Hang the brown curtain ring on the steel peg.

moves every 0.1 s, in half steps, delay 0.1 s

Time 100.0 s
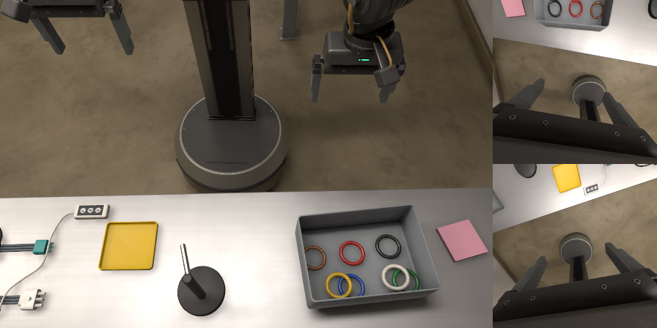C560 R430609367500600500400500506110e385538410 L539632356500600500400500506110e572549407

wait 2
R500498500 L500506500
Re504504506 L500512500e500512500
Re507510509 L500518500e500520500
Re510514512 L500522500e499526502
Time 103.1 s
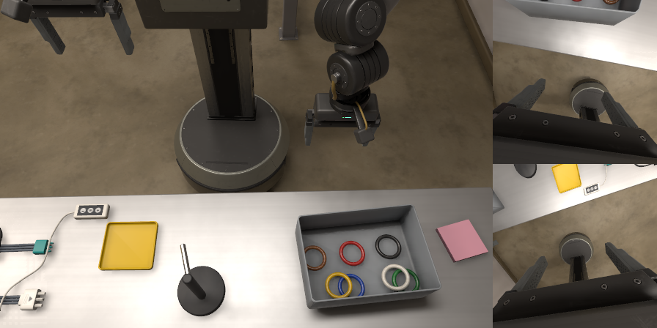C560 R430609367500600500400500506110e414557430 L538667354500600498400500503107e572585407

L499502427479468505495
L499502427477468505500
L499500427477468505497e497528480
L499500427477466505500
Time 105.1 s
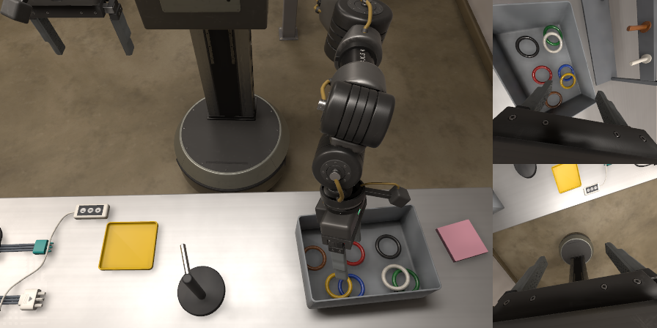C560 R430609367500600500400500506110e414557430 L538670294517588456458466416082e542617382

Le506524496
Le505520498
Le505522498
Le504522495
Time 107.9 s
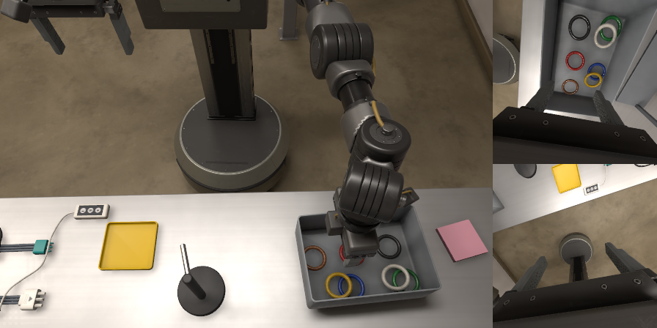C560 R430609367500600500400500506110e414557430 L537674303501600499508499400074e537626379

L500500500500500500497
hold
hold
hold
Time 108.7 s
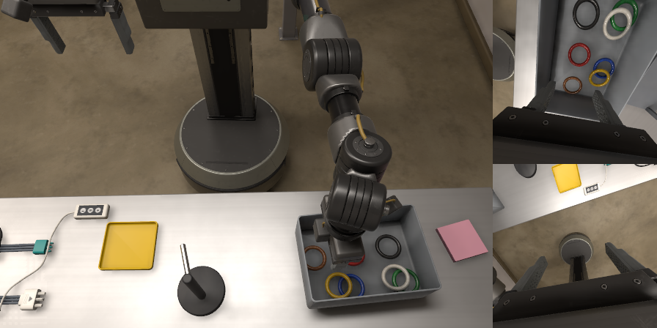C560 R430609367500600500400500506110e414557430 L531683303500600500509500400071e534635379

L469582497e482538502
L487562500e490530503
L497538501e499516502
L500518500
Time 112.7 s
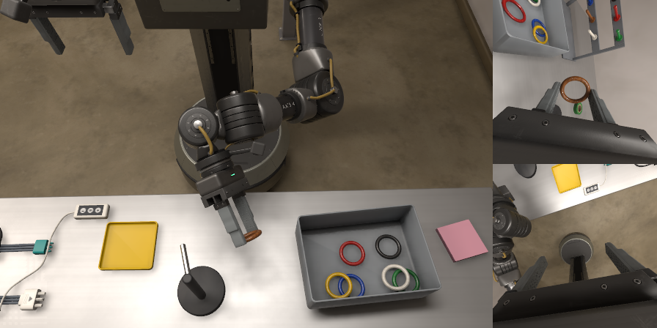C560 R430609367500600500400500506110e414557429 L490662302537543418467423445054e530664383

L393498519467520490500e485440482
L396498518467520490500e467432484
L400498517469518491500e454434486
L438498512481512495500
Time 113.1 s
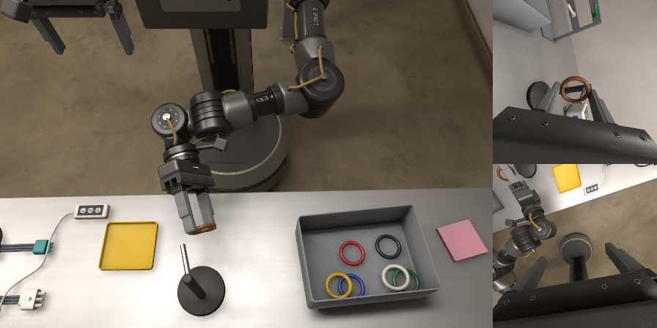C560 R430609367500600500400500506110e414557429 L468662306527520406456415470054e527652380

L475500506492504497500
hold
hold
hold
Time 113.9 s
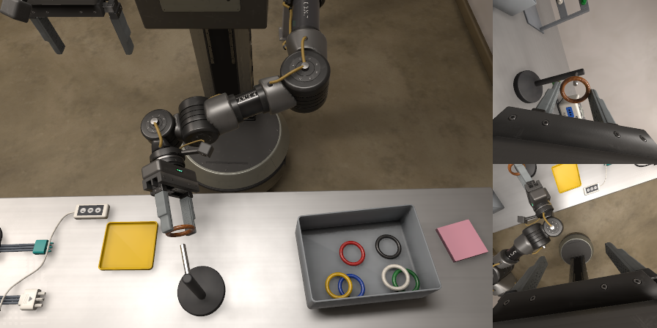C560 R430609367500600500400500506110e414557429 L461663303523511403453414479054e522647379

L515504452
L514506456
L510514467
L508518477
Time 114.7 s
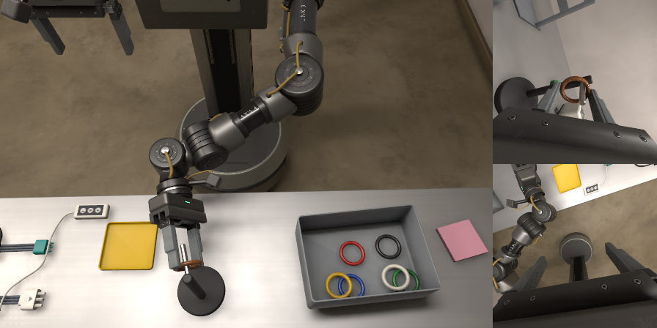C560 R430609367500600500400500506110e414557429 L465666290522511403453414480054e520650380

hold
L500500500500500500522
hold
hold
hold
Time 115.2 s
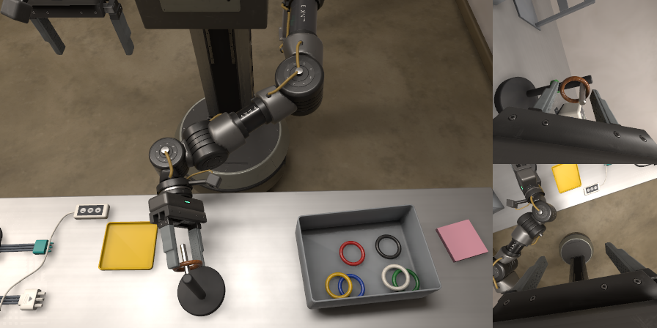C560 R430609367500600500400500506110e414557429 L465666290522511403453414480067e520650380

hold
hold
L499498504
L494498521
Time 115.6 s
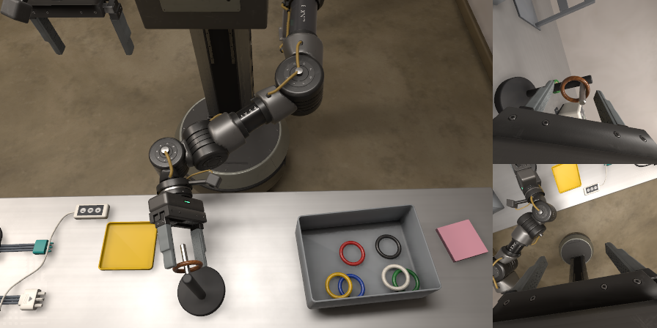C560 R430609367500600500400500506110e414557429 L465666290522511403453414480076e520650380

L490496541
L484496562
L481494576
L477492587
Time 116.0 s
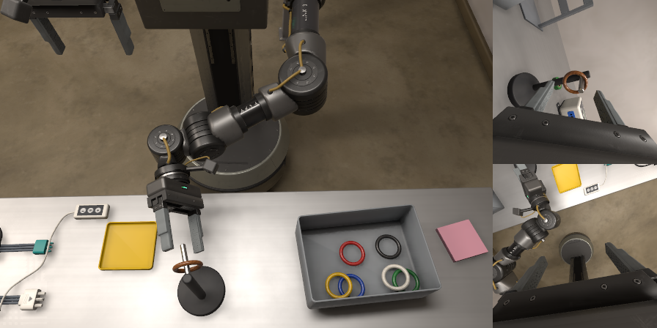C560 R430609367500600500400500506110e414557429 L462666299522511403453414480076e522649380

L476492583
L485494554
hold
hold
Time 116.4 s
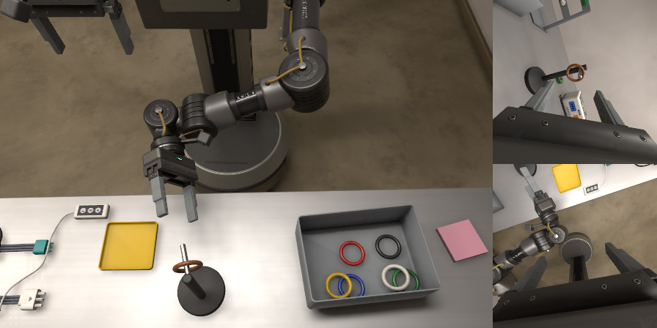C560 R430609367500600500400500506110e414557429 L459664313522511403453414480076e522647379

hold
hold
hold
L499500502
hold
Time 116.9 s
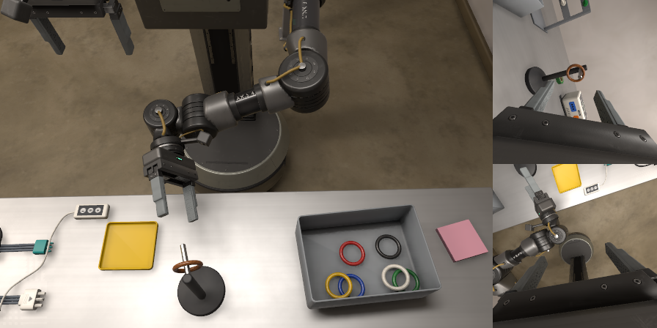C560 R430609367500600500400500506110e414557429 L459665313522511403453414480076e522647379

hold
hold
hold
hold
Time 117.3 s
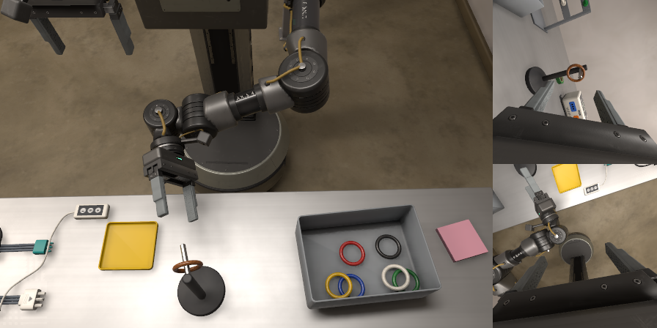C560 R430609367500600500400500506110e414557429 L459665313522511403453414480076e522647379

hold
hold
hold
hold
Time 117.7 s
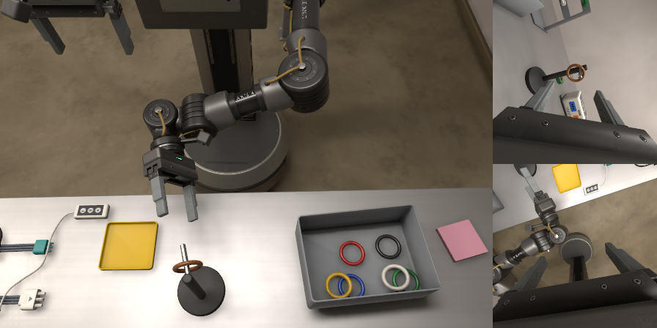C560 R430609367500600500400500506110e414557429 L459665313522511403453414480076e522647379

done
